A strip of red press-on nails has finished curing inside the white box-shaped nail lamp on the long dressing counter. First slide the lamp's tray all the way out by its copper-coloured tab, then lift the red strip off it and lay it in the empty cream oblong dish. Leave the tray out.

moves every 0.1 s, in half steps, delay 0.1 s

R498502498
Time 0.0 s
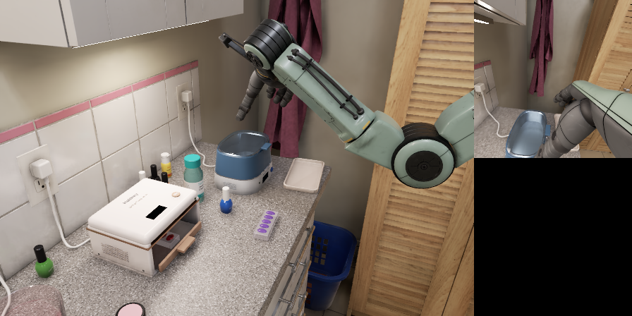C527 R514573469470587539562487577115t519487648i527625649m505626650r484626645e581575393

Rm500498500
R498502498i497500500m500477498r500488501
Ri495500500m501448482r500451492
Ri493500499m502437455r502431465
Rm502456451r503443438
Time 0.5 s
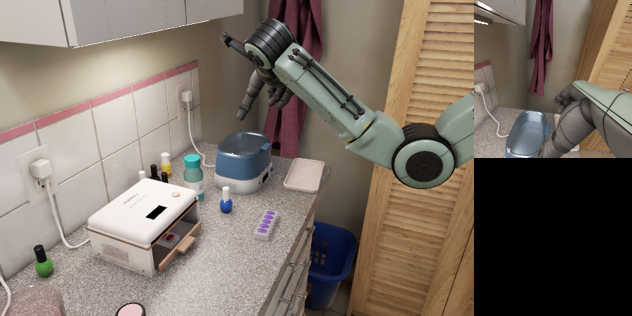C527 R514573469470587538562487577105t519487648i524625649m505597645r484605646e582576393

Rm502482466r504475446
Rm501496487r501495472
Rm500498492r500500492
Ri500501500m500499494
R492510485t500503501i500497500m500500496
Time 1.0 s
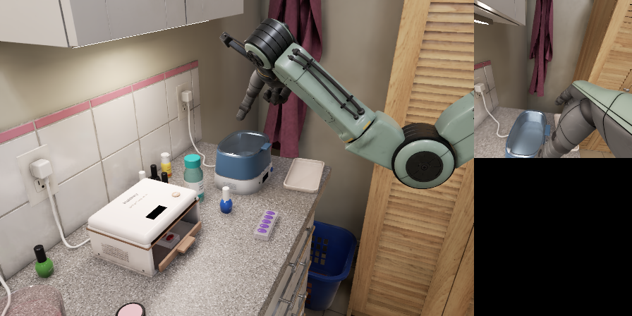C527 R514573469470587538562487577081t520487647i520621650m508553594r487548580e582576393

R487518462501498504500t500507501i500493500
R481528437503494508500t500510501i500491500
R476538416502492510500t500510500i500495500
R474544405504490513500t500510500i500495500
R472546405504490515500t500503500i500495500
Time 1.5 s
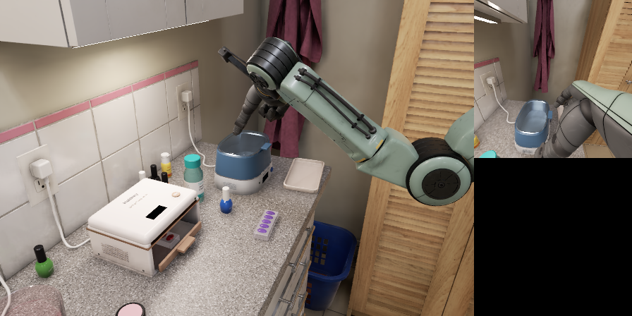C527 R511578457464585538560490579065t520498649i520612650m508553590r487549580e585580386

R469550407502490516500t500512501i500484500m500500497r500500497
R469554410504488517500t500502500i500499500m501500500r500499500
R468558414504488517500t500508500i500495500m500500499r500500499
R466562416504488517500t500497499i500507500m500500502r500500501
R463566420504488517500
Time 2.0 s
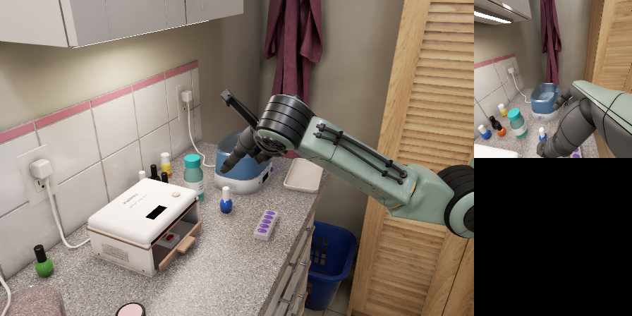C527 R502591431447576537553495585051t520508649i520603650m508553589r487548579e595588374

R460572425502488516500m500500501r500500501
R458576431502488514500
R456582439502490512500
R459578449501492510500
R461570460
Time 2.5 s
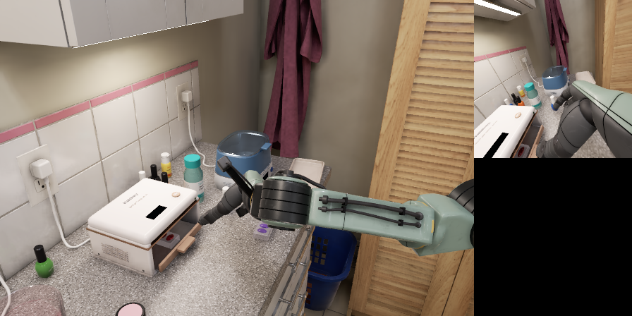C527 R491610411433566534544499590056t520505648i520607650m508553590r487548579e600591367

R468556473500498502500
R474542482
R483528489
hold
hold
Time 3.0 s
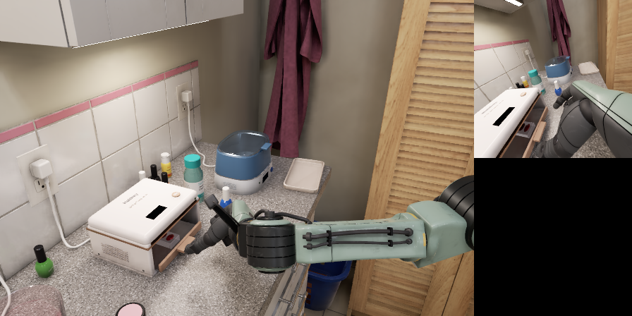C527 R484623404430564533542500591056t520505648i520607650m508553590r487548579e595588364

hold
hold
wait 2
R494510497
R492510497
R492508497
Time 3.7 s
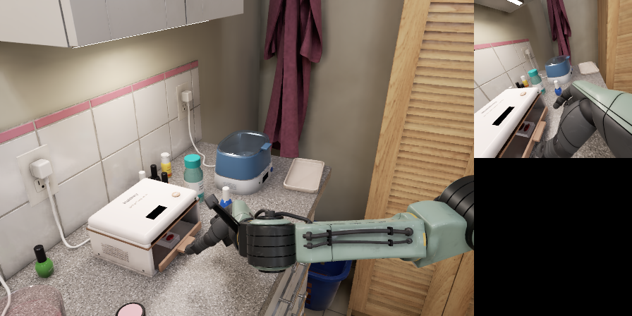C527 R484623404430564532542500591056t520505648i520607650m508553590r487548579e595588364

hold
hold
R483520506t500503500
R470536512t500506500i500497500
R464540513t500509500i500493500
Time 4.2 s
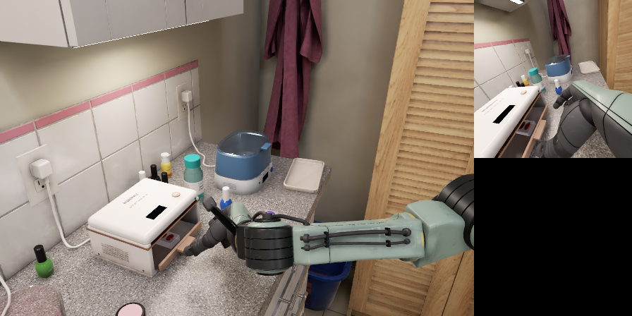C527 R482625405430564532542500591056t520505648i520607650m508553590r487548579e594587364

R466536511t500511500i500490500
R475528508500498498500t500511500i500489500
R481522505t500511500i500489500
R486516502498500500500t500509500i500490500
R488514500t500509500i500490500
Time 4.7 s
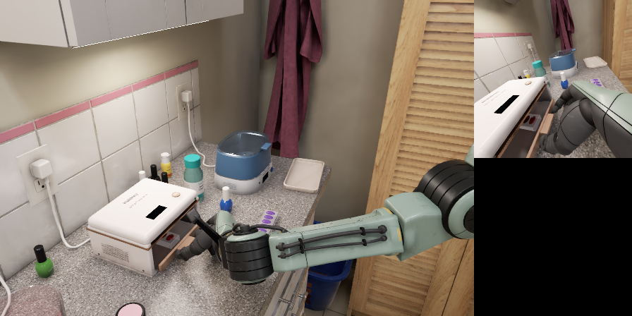C527 R476632408430564532541499591036t520519648i520595650m508553590r487548579e585581365

Rt500496500
Rt500507499i501489498m500500498r500500499
Rt502519496i503479495m500499496r500500496
Rt502529493i504472492
R492508497m500500496r500500496
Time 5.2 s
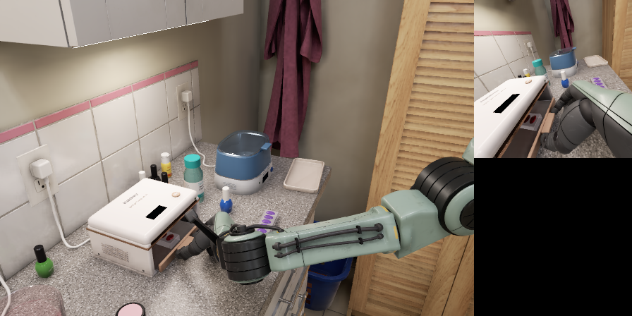C527 R475633408430564532542500591027t520523649i520587650m508552587r487548578e584580365

Rt502530492i504471491m500500496r500500497
Ri504471492m500500496r500500497
R492516497m500500496r500501497
R497522495
R514520490t502529493m500500496r500501497
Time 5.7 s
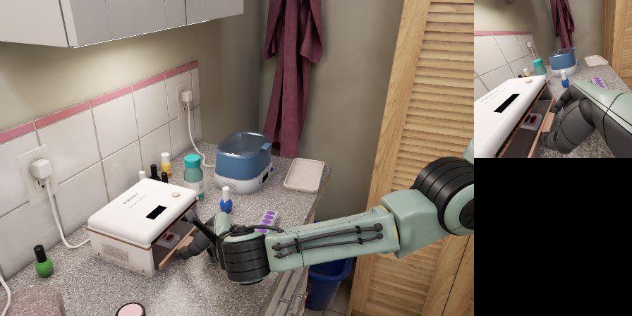C527 R475633408430564532542500591026t520525648i519587650m508552581r487549572e584580365

R533520481
R546518474m500501497r500501497
R550518473
R546518474
R540516478m500501499r499501499
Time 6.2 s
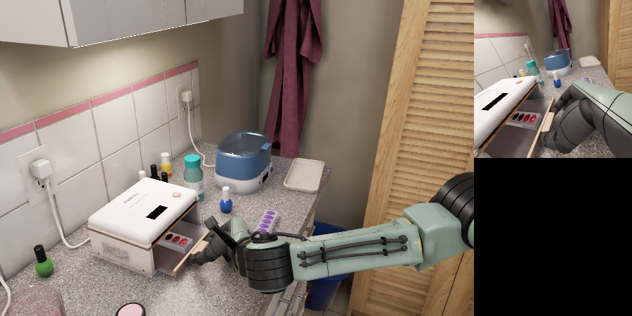C527 R483634404430564532541500591026t521524648i519587650m508553577r487550568e595587364

R531514482
R524510485499500496500
R518510487497500493500
R514510488
R511510492499502496500
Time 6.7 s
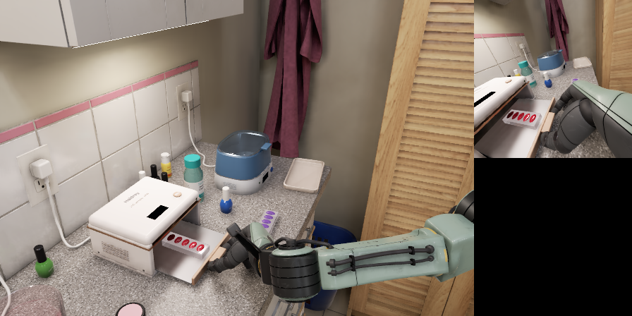C527 R493634400431566531541500591027t520524648i519587650m508554575r486551567e603592364

R509508491497502493500
R509510491497500493500
R509510493
R509510493497500495500
R507508493497502493500
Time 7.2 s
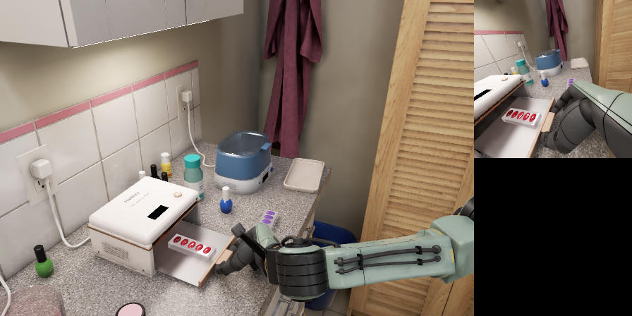C527 R497634398434568530541500591027t520524648i519587650m508554575r486551567e606593364

R505508495499502494500
R505508495499500494500
R507508495497500493500
R507508495t501530492
R505508495497500495500
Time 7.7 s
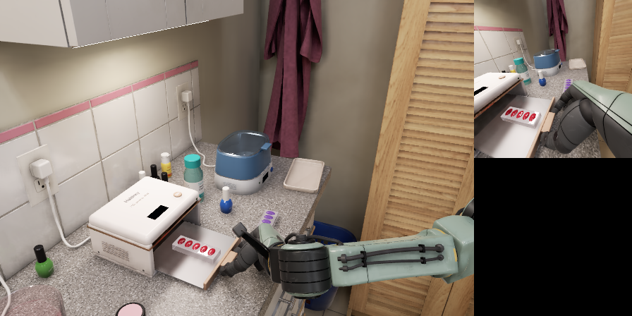C527 R499634397437572529541500591027t520524648i519587650m508554575r486551567e607593364

R505508495497500493500
R505508495
R505508495499502496500
R505508495497502493500
R505508497497500493500
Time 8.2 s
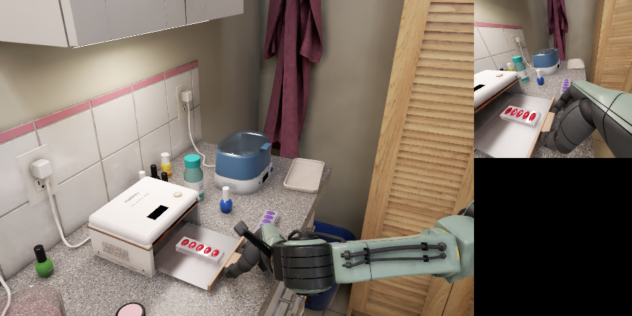C527 R501634396439574528541500591027t520524648i519587650m508554575r486551567e607594364

R505508497497500493500
R505508495
R505506495499500496500
R505508495497500493500
R505508495497500493500
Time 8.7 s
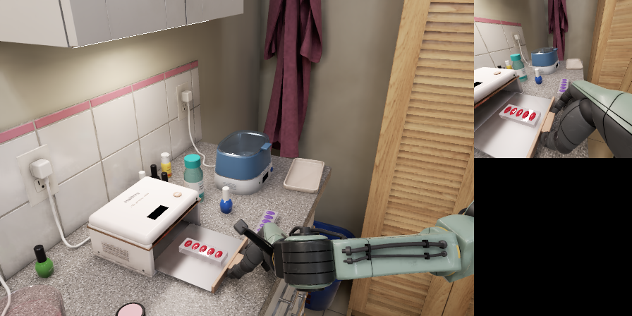C527 R503634395442577526541500591027t520524648i519587650m508554575r486551567e607594364

R505508497
R505508497499502496500
hold
hold
hold
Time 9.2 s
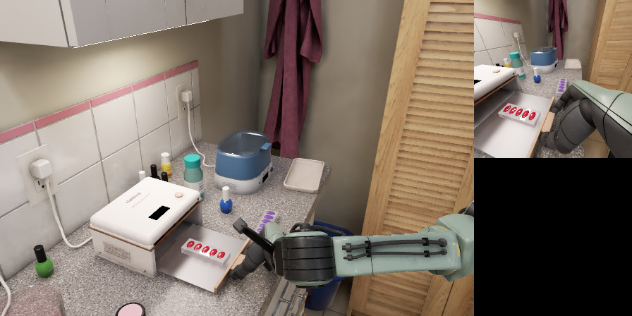C527 R504634394445579525542500591027t520524648i519587650m508554575r486551567e607594364

R498504500t500522495i504477495
R498502500t500508499i501492499
R498502500t500499500i500501500
R498502500
R498496498
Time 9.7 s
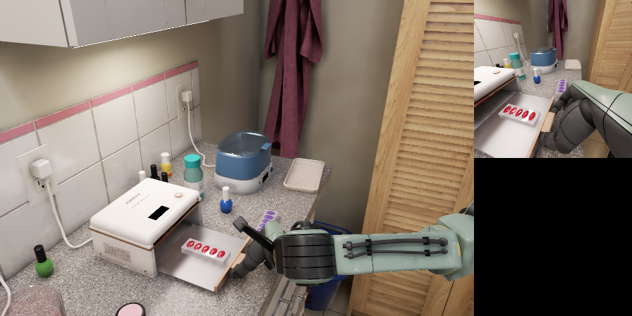C527 R504633394445580525542500591029t520523649i520588650m508554575r486551567e607594364

R498486498t499500500i500501500
R492470501t500498500i500502500
R481462507t500494500i500506500m500499504r500499504
R455474518t500492500i500509500m500499507r500499506
R436492525t500492500i500508500m500500507r501499506
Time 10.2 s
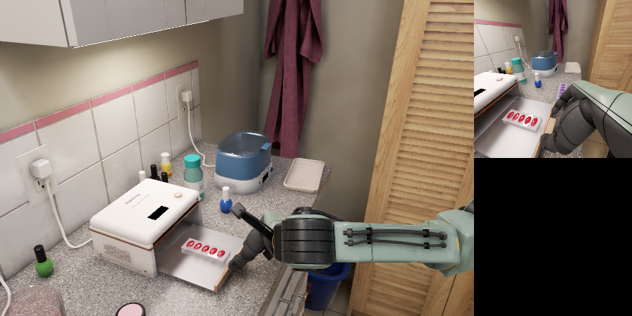C527 R503626395445580525542500591034t520520649i519592650m508553576r486551568e606593364

R436506525t500496500m500500507r501499506
R446508522t500498500m500500507r500499506
R461508517r500499505
R472506510m500500503
R483506504
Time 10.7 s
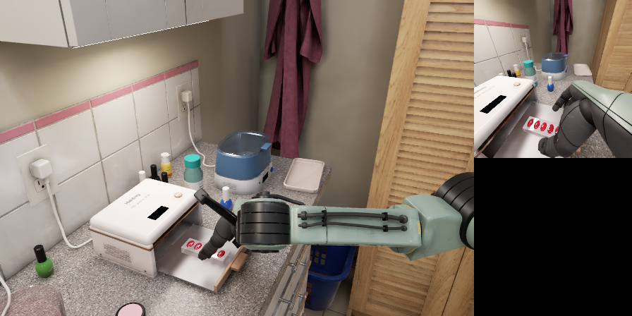C527 R489625401446580525542500591045t520512649i519599650m508553588r486549578e593586364

hold
hold
hold
R490520502t500502500i500499500
R483536506500502500500t500506500i500495500
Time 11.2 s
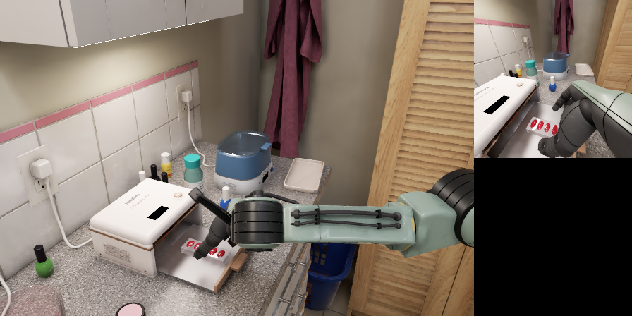C527 R487625402445580525542500591045t520512649i519599650m508553589r487549579e591585365

R483536506t500509500i500492500
R486530502t500511500i500490500
R490522501t500511500i500490500
R492514499t500510500i501489500
R494508499t500509500i501489500
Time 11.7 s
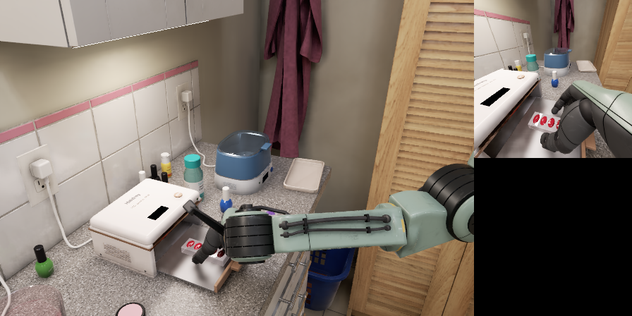C527 R484632404445580526543500590027t520525649i519588650m508553589r487549579e588583365

Rt500509500i501494500
R496508499t499500499
Rt500504498i501493498m500500499r500500499
Rt500508498i501488497m500500496r500500496
Rt500512497i501487496
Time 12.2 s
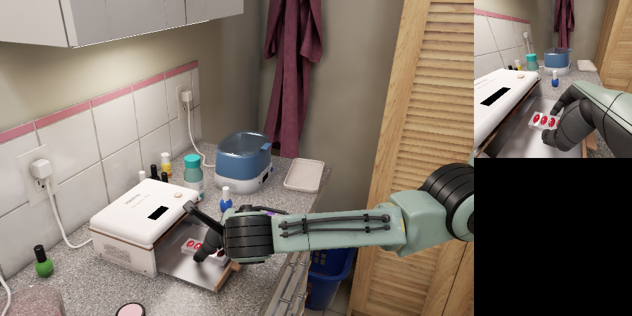C527 R484633404445580526543500590018t520529648i521580650m508553589r487549579e588583365

R496506497t500513497m500500496r500500496
R498494498t500514497i502488497m500500496r500500497
R502478498t500511498i502490498m500500496r500500497
R514460502t500507499i501493499m500500496r500501497
R527452506500498500500t500506499i500494499m500500496r500501497
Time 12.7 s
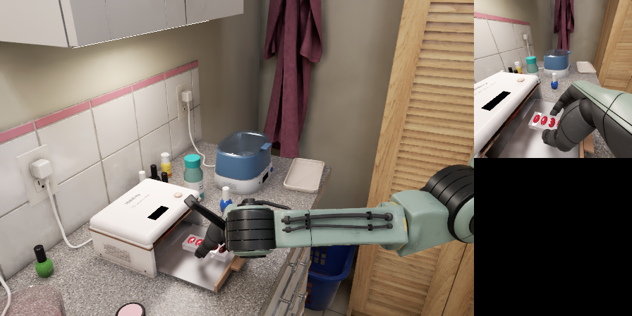C527 R485630404445580526543500590018t520530648i521580650m508553582r487549573e589583365

R540456516500492500500r500501497
R551464526500486500500t501508498i501492498m500501497r500501498
R557472537500480500500t501510498i501490498r500501498
R561482551502472500500t502511498i502489497r500501498
R565490564502466500500t502512498i502488497m500500499
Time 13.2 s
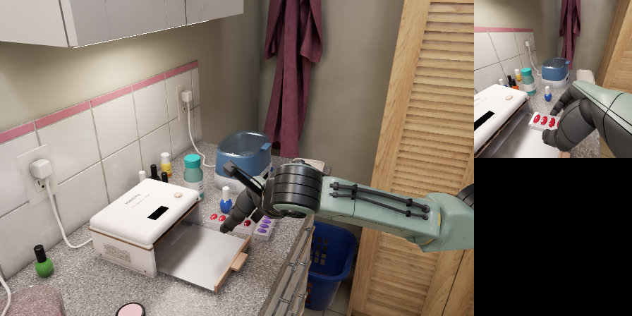C527 R499617411443580517530501595018t520530648i520580650m508554577r487551569e605593369

R562496570500464500500t501513498i502487497
R555500567500464500500t501513497
R549502564502464500500
R548502562502464502500
R544502561502466502500
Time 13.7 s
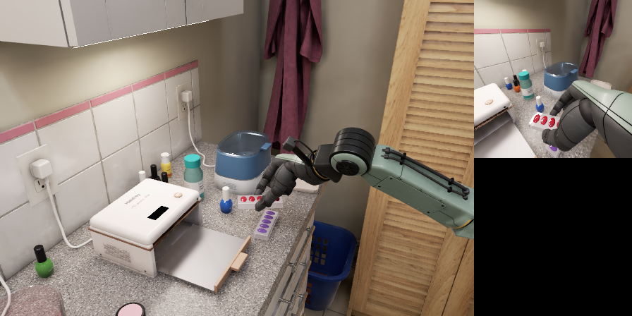C527 R514616428440580499498501600018t520530648i520580650m508554576r487551568e630601376

R540504560502468500500
R538504560500466500500
R536504560500466500500
R533504562502466500500
R533504564502464500500
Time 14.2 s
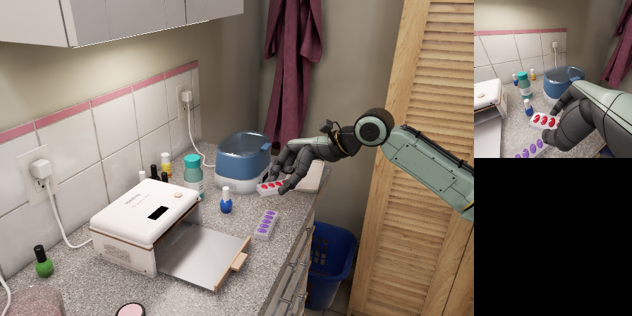C527 R527616446444580477462500593018t520530648i520580650m508554576r487551568e638602379

R533504565500464498500
R531502567500464498500
R530502569500464500500
R530502573500464500500
R529504577500464498500
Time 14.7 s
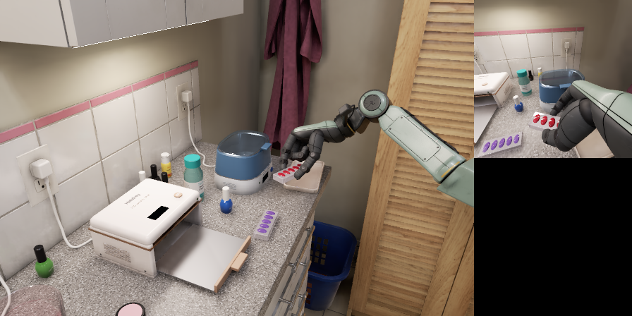C527 R537616463454580461435500576018t520530648i520580650m508554576r487551568e632599393

R531506579500464498500
R530512573502468500500
R527518565502474500500
R526522558500478498500
R524528554500482498500
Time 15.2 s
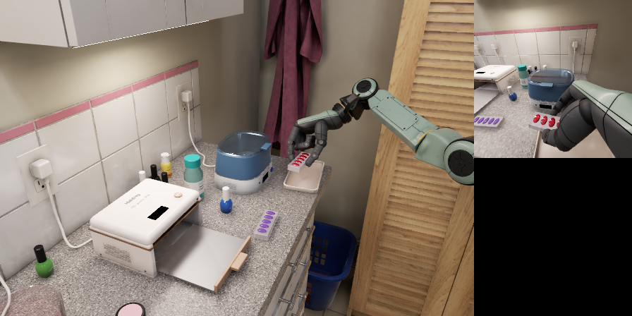C527 R547619485469579448414500550018t520530648i520580650m508554576r487551568e626589418

R523534548502486498500
R517534533
R512528518
R506516503
Rt501510498i501489497r500501500
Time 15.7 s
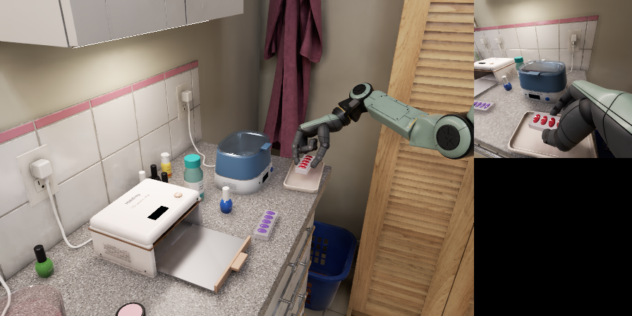C527 R552627496474579445410500543018t520530648i520580650m508554576r487551568e625581432

R499502496t501509499i501490498
Rt501505499i501494498
R498504498i501494499m500500501r500499501
R497516495500498500500
R497530493m500500502r500499502
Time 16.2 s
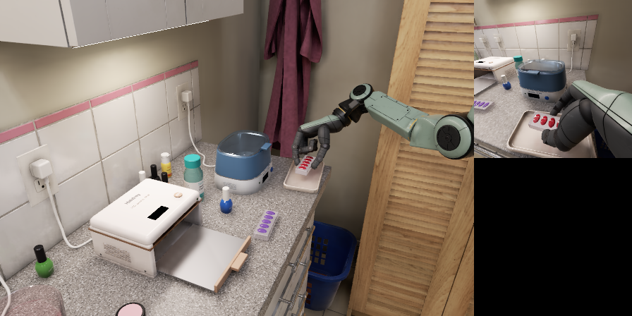C527 R552628496474580446410500543019t520529649i520580650m508554577r487551568e625581431

R497532492
R499526494
R499518496t500506499
R501510496
hold
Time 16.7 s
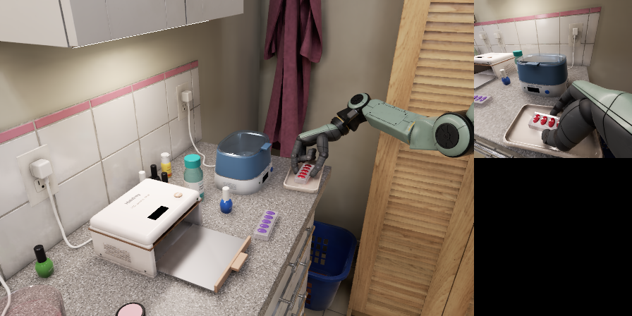C527 R552634495474580445409500542019t521529648i520580650m508554578r487551570e624580432

Rt500507499i501492498
Rt500508499i501491498m500500499r500500499
Rt500510498i501490497
R499500496t499511498i501489497m500500498r500501498
hold
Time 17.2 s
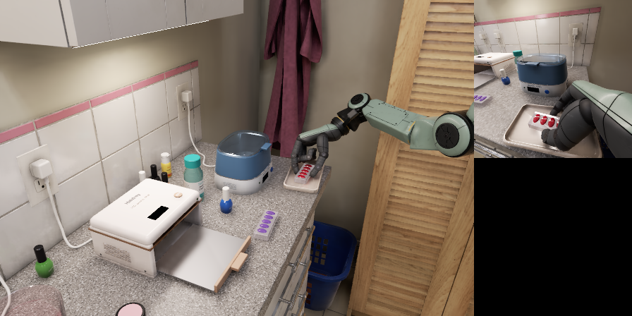C527 R552634495474580445409500542018t521530649i520580650m508554577r487551569e624580432

Rt500511498
hold
Rt500510498i501491498
R499502494502500498500t500504499i501496499
R499504494t500499500i500501500
R499504494504500499500
R499504494507500497500t500499500
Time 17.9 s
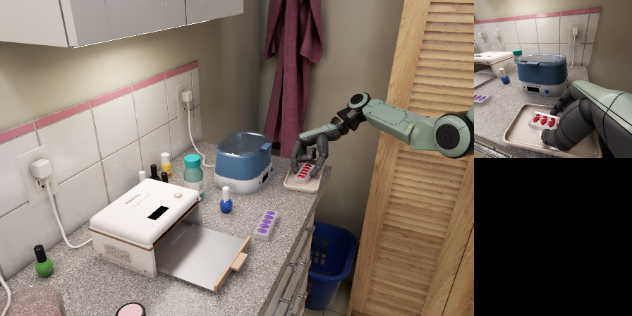C527 R552634495475580446409500542019t521529649i520581650m508554576r487552568e624580432

R499504494505500497500t500499500i500501500
R499504494505500497500t499497500i499502500
R499498494t499495500i499504500
R499490494t499495500i499505500
R497474495t499498500m500499502r500499502
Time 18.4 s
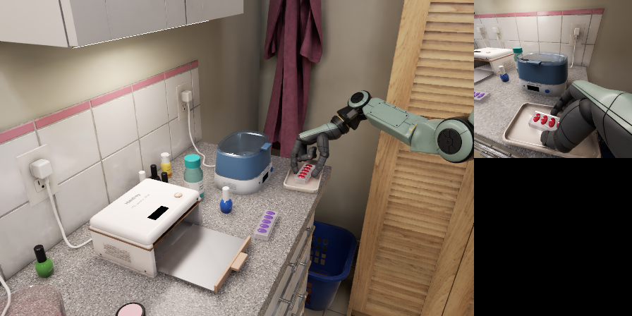C527 R552634495476583450410500543025t521525649i520584650m508554576r487552568e625582430

R499456496t499501500m500499507r500498506
R507440495496500501500r500497508
R515432494487500506500m499500507r500498508
R525430492483498508500t500501500m499500507r500499506
R534434491480498509500
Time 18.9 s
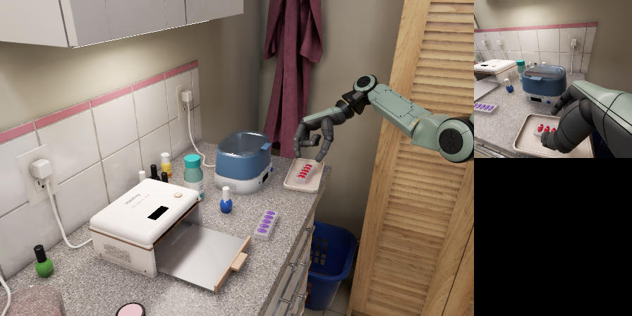C527 R554618494474580445410500543026t520525649i519587650m508552585r487548577e626582430

R534446489483500508500
R530458488487500504500m500500502
R516476490
R505492495496498501500
hold
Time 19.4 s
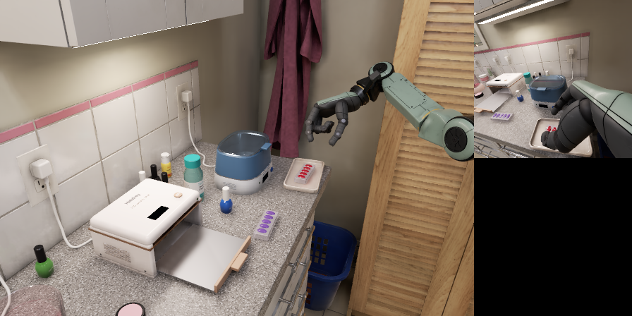C527 R562606492470572437410500543025t520525649i520587650m508552589r487548579e630582431

hold
R496502497
hold
hold
hold
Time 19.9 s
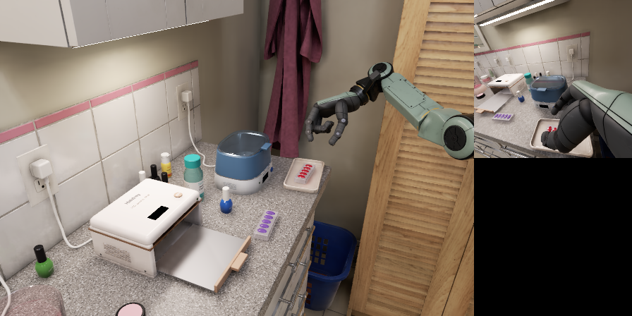C527 R562606492470571436409500542025t520525649i520587650m508552589r487548579e630581432

hold
hold
hold
hold
hold
hold
